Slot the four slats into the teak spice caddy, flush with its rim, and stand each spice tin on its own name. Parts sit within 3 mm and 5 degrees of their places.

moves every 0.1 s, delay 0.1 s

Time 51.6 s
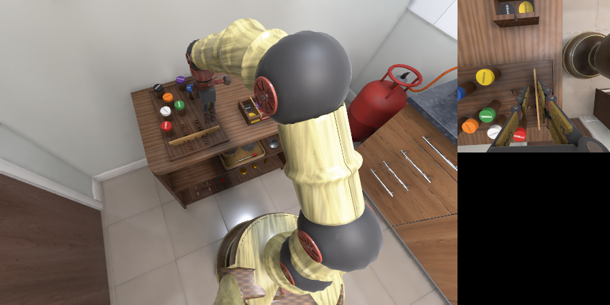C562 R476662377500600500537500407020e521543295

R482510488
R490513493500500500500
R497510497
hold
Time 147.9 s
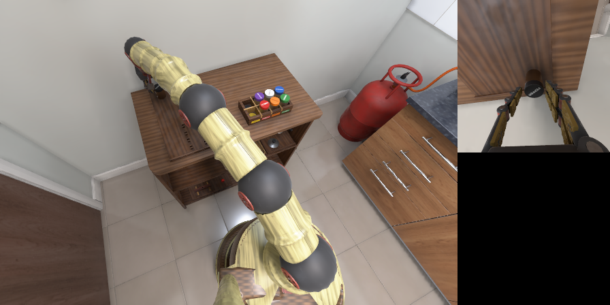C562 R415674434490592537403500474056e486590326

hold
R501497498
hold
hold
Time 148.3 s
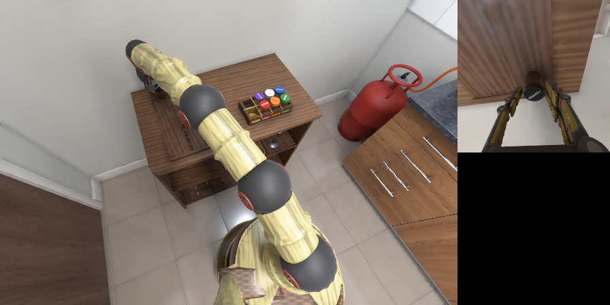C562 R415675434490592537403500474056e486590326

hold
R501497499
hold
hold
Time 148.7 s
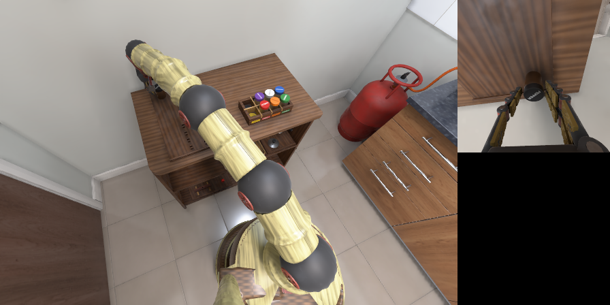C562 R415675434490592537403500474056e486590326

hold
R501498499501500500481
hold
hold
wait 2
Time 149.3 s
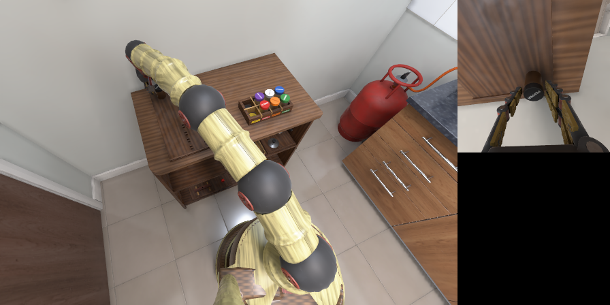C562 R415675434490592538403500474054e485590325

hold
hold
hold
hold
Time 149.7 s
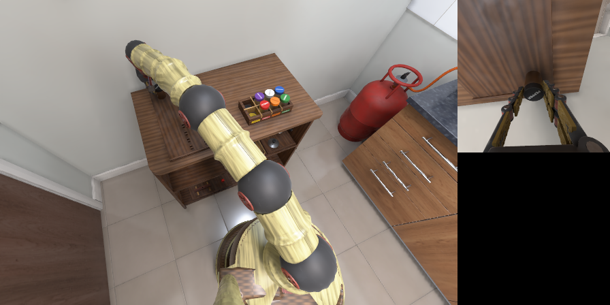C562 R415675434490592538403500474044e485590325

R501497498500500500491
hold
hold
R502498499
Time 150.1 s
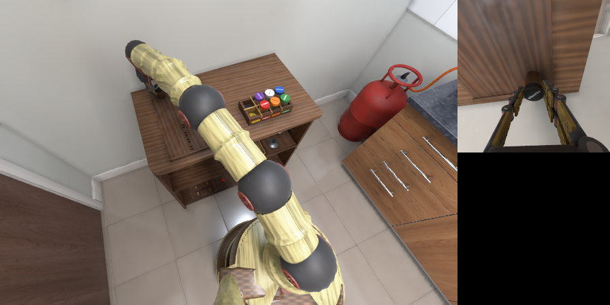C562 R415675434490592538403500474044e485590325

hold
hold
hold
hold
R501487499
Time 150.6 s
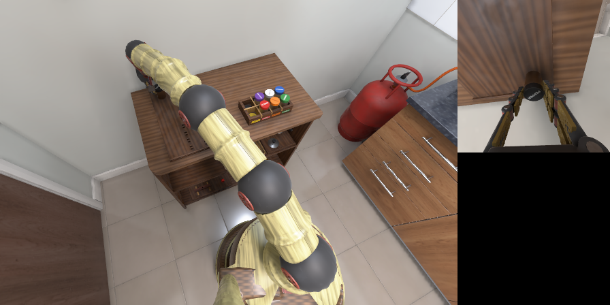C562 R415675434490592538403500474044e486590325

R502476498
R508463497
R518461495
R532467493500502501500
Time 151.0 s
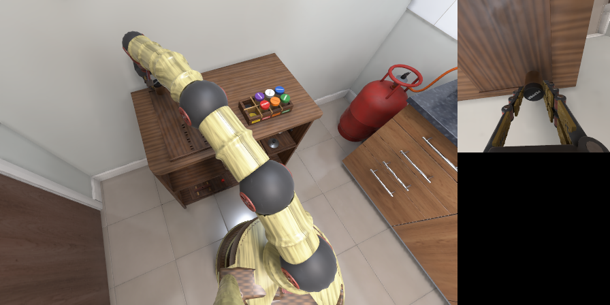C562 R420661433490592538403500474044e489582323

R544479491499505500500
R552489490499509500500
R555492489499511499500
R556494489500512499500
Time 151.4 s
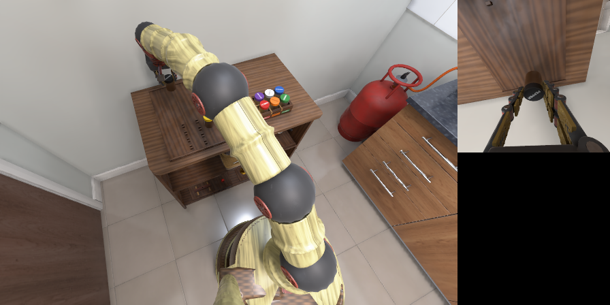C562 R438657429493592539401499485044e500567317

R556493488500513499500
R557493488499513499500
R556493489499513500500
R557494489499513500500
